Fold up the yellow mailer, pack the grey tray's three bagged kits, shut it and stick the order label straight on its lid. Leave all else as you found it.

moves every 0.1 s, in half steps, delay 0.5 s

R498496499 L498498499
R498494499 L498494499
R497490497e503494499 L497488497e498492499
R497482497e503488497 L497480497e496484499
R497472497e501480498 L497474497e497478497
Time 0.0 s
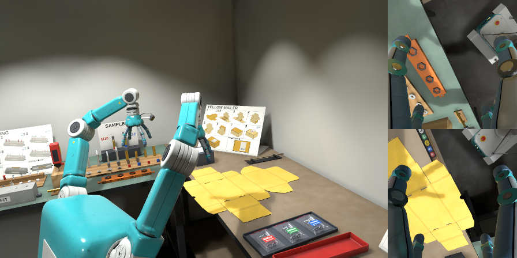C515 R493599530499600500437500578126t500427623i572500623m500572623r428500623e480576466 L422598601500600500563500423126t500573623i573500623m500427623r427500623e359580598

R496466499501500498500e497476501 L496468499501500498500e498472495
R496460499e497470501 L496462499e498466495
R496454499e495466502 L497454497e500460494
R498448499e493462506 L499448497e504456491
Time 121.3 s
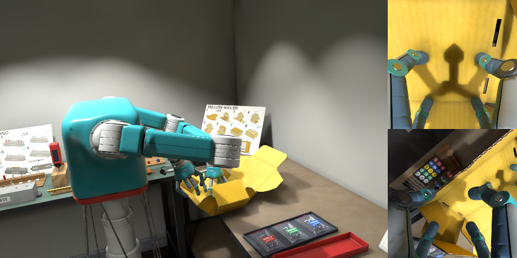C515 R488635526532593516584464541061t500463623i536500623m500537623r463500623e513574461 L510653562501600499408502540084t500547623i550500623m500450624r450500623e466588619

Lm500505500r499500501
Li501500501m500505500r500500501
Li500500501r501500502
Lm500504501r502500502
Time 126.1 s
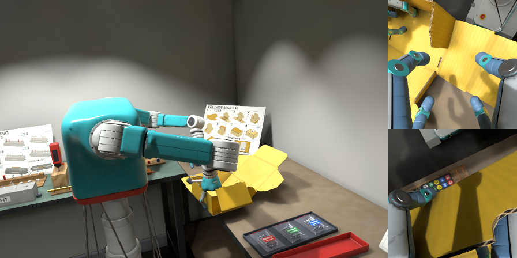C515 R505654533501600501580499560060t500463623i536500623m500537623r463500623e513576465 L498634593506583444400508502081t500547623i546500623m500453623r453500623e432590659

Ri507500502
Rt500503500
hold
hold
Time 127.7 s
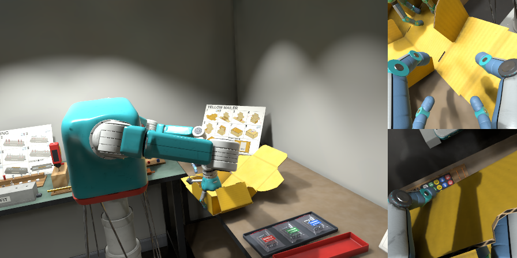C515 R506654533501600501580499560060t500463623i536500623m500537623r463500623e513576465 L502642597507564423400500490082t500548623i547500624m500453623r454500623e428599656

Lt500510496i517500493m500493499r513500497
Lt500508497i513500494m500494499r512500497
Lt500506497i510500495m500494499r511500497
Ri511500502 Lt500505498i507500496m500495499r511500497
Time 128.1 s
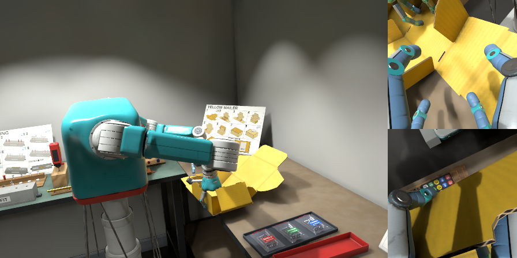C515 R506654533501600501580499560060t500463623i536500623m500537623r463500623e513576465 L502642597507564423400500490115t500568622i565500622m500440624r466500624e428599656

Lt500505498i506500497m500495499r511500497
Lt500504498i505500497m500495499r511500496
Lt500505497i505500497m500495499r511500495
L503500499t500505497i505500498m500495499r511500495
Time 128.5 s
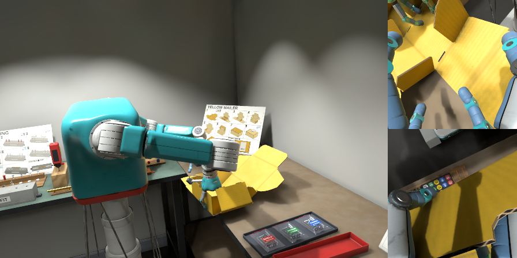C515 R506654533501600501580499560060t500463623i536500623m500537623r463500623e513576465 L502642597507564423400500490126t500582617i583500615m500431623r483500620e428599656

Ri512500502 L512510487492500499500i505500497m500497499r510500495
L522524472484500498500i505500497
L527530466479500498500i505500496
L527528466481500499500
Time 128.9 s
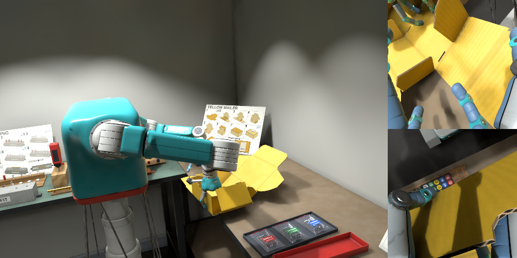C515 R506654533501600501580499560060t500463623i536500623m500537623r463500623e513576465 L502642597507564423400500490126t500588614i589500612m500425621r495500617e428599656

L518518477487500499500
hold
Ri513500502m500501500
hold
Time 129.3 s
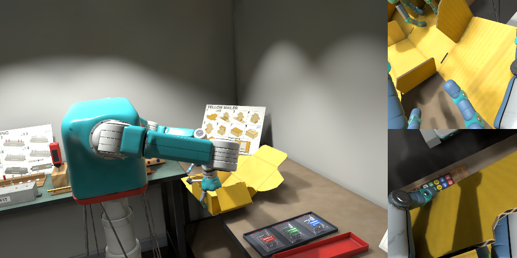C515 R506654533501600501580499560060t500463623i536500623m500537623r463500623e513576465 L505645593508558419400500491126t500593611i595500609m500421620r506500611e431604650

Rt500504499 Lt500493505
Lt500499500
hold
Rr498500501
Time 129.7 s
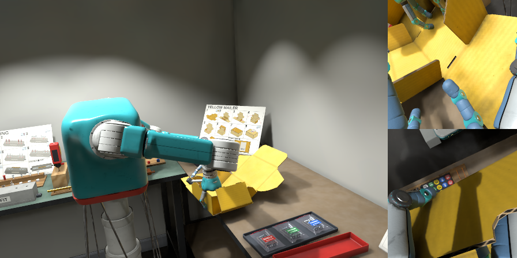C515 R506654533501600501580499560060t500463623i536500623m500537623r463500623e513576465 L508648589508551414400500491126t500593611i597500607m500421620r507500611e433607647

Ri514500502
hold
hold
hold
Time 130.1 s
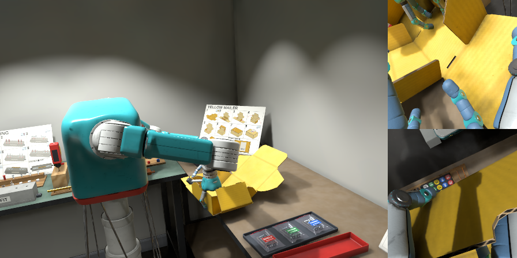C515 R506654533501600501580499560060t500463623i536500623m500537623r464500623e513576465 L508648589508551414400500491126t500591612i597500607m500421620r507500611e433607647

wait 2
L512508475498502499500
Ri515500502 L520512450496504500500
Rt500503500 L509500450
L491484468
Rr497500501 L476476480
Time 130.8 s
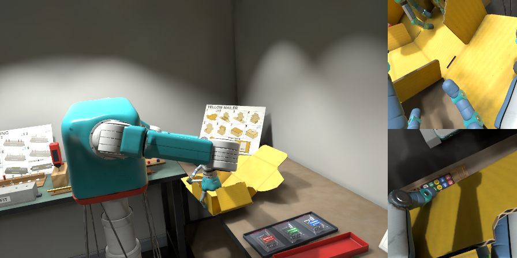C515 R506654533501600501580499560060t500463623i536500623m500537623r464500623e513576465 L508648589508551414400500491126t500592611i597500607m500421620r507500611e433607647

L470472479504498500500m500501501e478492528
L466476478514496502500m500503502e479482535
L468480477523494503500m500506503e487476533
Ri516500502 L480486475525488503500m500510504e498474525
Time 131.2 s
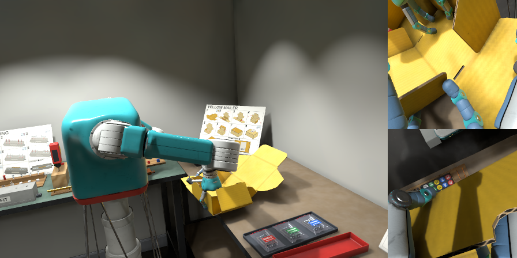C515 R506654533501600500580499560060t500463623i536500623m500537623r464500623e513576466 L509648580507549413400500492126t500592611i597500607m500420620r507500611e436608643

L490490477525482503500m500510505
Rt500503499 L496492477524480505500m500511505
L500490478524478505500m500511505r500500499
L500488478524478505500m500512505
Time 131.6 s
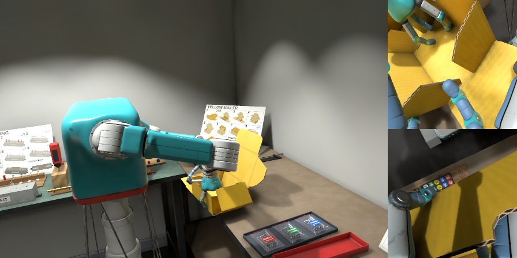C515 R506654533501600501580499560060t500463623i536500623m500537623r464500623e513576465 L502643576510558419401500488126t500592611i597500607m500418619r507500611e431605650

Rm500500501 L502488479519480506500m500512505r501500498
L502490484512488503500
L502492490504496500500r503500498
R501520496r496500502
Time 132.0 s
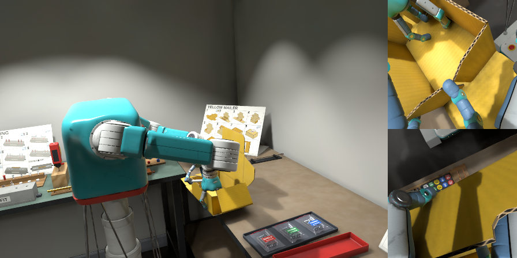C515 R506654533501600501580499560061t500463623i536500623m500537623r464500623e513576465 L501642573519572433404499472126t500592611i597500607m500421620r506500611e434600653

L502494494
Lt500494505m500499500r498500503
Rt500504499r496500501 Lt500491507r486500510
Ri513500501 Lr490500504
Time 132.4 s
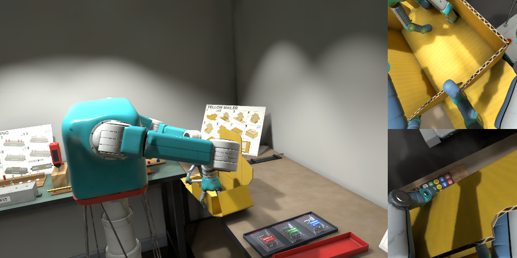C515 R506654533502600501580498560061t500463623i538500623m500537623r463500623e513576465 L501642571523579443408499461126t500592611i597500607m500422620r506500611e437598652

Ri512500501 Lm500504501r488500506
Lm500506503r484500508
Rt500504500 Lm500508503r484500508
Ri511500502 Lt500501500m500511505r484500507
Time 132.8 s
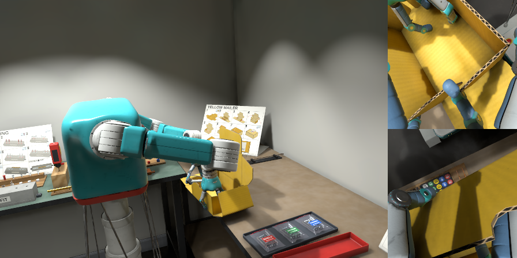C515 R506654533502600501580498560060t500463623i539500623m500537623r464500623e513576465 L501641570523578442408499461126t500587615i597500607m500418619r504500614e437598652

Lt500499500m500513506r483500505
Ri510500501 Lm500514506r483500504
Ri510500501 Lm500512506r482500503
Rm500501500 Lt500497501r482500501
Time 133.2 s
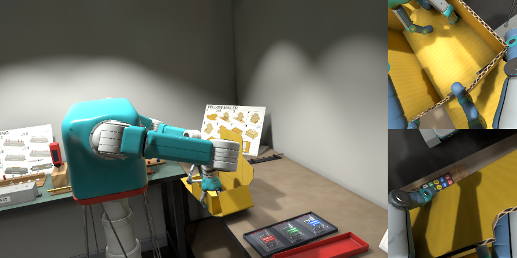C515 R506654533501600501580499560060t500463623i539500623m500537623r464500623e513576465 L501641570523578442408499461126t500583618i597500607m500419619r487500622e437598652

Ri509500502 Lt500495502m500510505r482500500
Rt500504499 Lt500493504r482500499
Ri508500502m500501501r495500502 Lt500491505m500509504r482500498
Lt500490505r482500497
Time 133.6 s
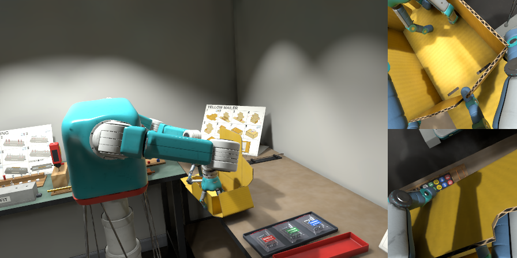C515 R506654533501600501580499560060t500463623i539500623m500537623r464500623e513576465 L501641571524578443408500461126t500583618i597500607m500422620r468500628e437598652

Lt500492503m500508503r482500495
Ri507500502 Lt500497501r482500494
Lt500503498r483500493
Ri506500502
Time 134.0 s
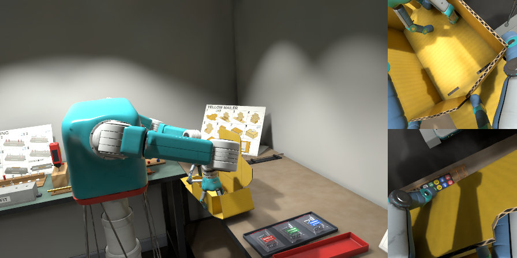C515 R506654533501600501580499560060t500463623i539500623m500537623r463500623e513576465 L501641571524578443408500461126t500578620i597500607m500421621r447500628e436598652

Lt500508496m500499500r489500494
Lt500510495
Ri505500502 Lt500507496m500499500r489500492
Lt500501500m500502501r488500491
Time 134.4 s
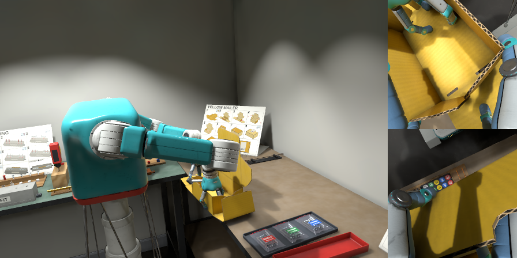C515 R506654533501600501580499560060t500463623i539500623m500537623r463500623e513576465 L501641571524578442408499461126t500577621i597500607m500422620r425500622e436598652

Lt500497502m500506503r489500492
Ri504500502 Lm500509504r494500495
Lt500498501m500511505r502500502
Lm500512505r507500505
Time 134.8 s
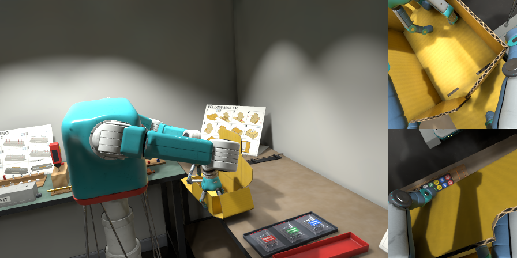C515 R506654533501600501580499560060t500463623i539500623m500537623r463500623e513576465 L501641570524578443408500461126t500587616i597500607m500418619r415500616e437598652

Ri503500501 L502498494m500513505r508500506
Lm500513505
Lm500512505r504500503
R501498498500500500500m500502500 L503498499500500500500m500510505
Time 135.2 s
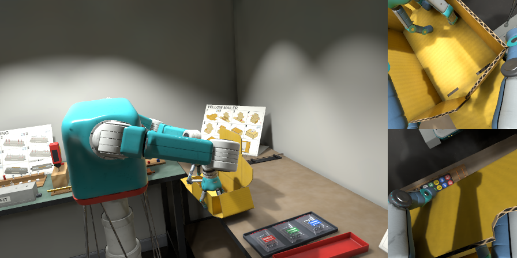C515 R506654533501600501580499560060t500463623i538500624m500537623r463500623e513576465 L501641570524578443408500461126t500584617i597500607m500420619r406500609e437598652

Ri502500501r494500501 Lm500508505r501500501
R501500503m500501500 L500498500t500499500m500505503
Ri498500500m500499500r501500500 Lt500497502m500500501
Rt500501500i498500500r502500500 Lt500496502m500498499
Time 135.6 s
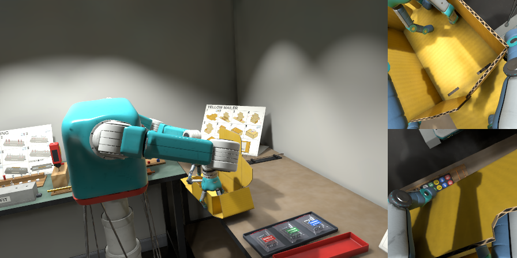C515 R506654533501600501580499560060t500463623i538500623m500537623r463500623e513576465 L501641570524578443408500461126t500583618i597500607m500422620r413500615e437598652

Ri497500499r504500499 L501500498m500496497
R498504499 Lm500494496
R494512498499500502500t500500499i497500499r505500499 L500498496502502501500m500494495r500500499
R491520494t500499500 L499498493503504499500t500500501m500496496
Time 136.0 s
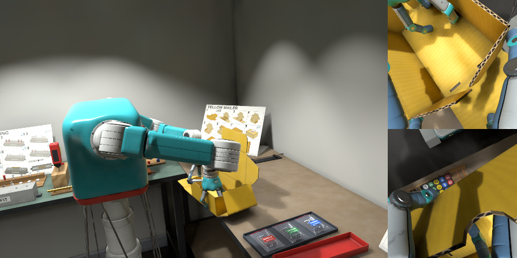C515 R506654533501600501580499560059t500465623i539500624m500538623r459500624e513576465 L501641571524578443408500461126t500583617i597500607m500423622r414500616e436598652

R490520492r505500500 L500498494t500501500m500501499
R490520492497500503500t500499500i497500500 L502496494t500503499m500507504r499500500
Rt500499500r506500500 L502494494t500501499m500508505
Rm500499500 L500494494r501500502
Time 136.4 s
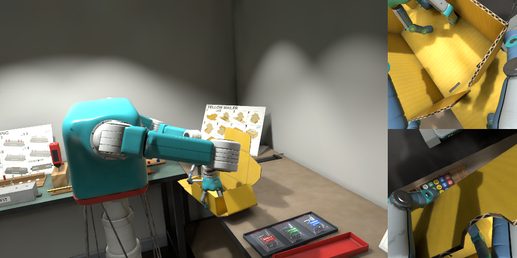C515 R506654533501600501580499560058t500465623i538500623m500537623r460500623e513576465 L501641570523579443408499461126t500581618i597500607m500416617r414500616e437598652

Rt500501500m500498500r504500500 Lm500507504r500500501
Rt500505500i492500500m500492499r508500500
Rt500509498i486500498m500486497r514500498 Lr499500499
Rt500509497i485500497m500485496r516500497 Lr494500495
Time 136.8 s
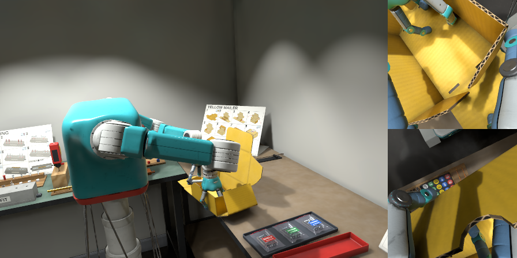C515 R506654533501600501580498560060t500464623i538500622m500537623r460500623e513577465 L501641570523579443408499462126t500584618i597500607m500416617r413500615e437598651

Rt500504499i490500499m500494499r511500499 L500496494500502500500r495500496
R495516496t500504500 Lt500499500r501500500
Rt500502501i500500502m500503502r502500502 Lt500500499r504500502
R500498500500500500500i501500502m500504502r501500502 L500498500500500500500
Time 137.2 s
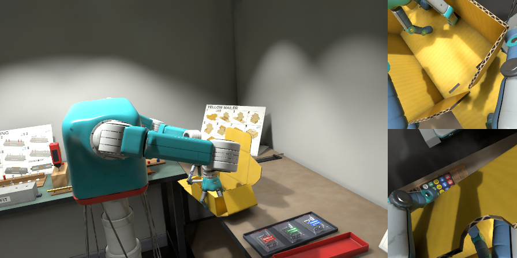C515 R506654533501600501580499560051t500467623i536500622m500531622r461500622e513577465 L501641570524579443408500461126t500583617i597500607m500417617r413500616e437598651

Rt500501500
Lt500499501
Rt500504500i499500501m500499501r502500501 Lt500500501m500506503
L499498497
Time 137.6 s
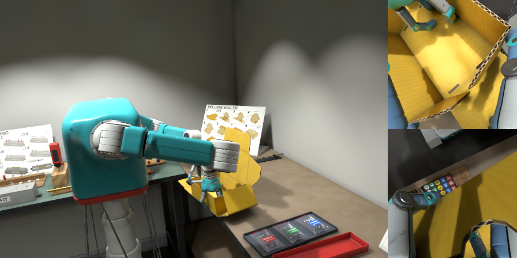C515 R505655532500600500580500560041t500470622i528500620m500524620r469500620e513577465 L501641570524579443408500461126t500583617i597500607m500417618r412500615e437598651

R498502499t500503500i500500501m500500501 Lm500507503
R496510499t500502499i502500500m500501500r500500501 L500498496500502500500
R497518497501500503500t500501499m500502500 L498496495
R495518496i503500501r499500500 L499496493500504500500
R495518496t500501500m500503501r499500501
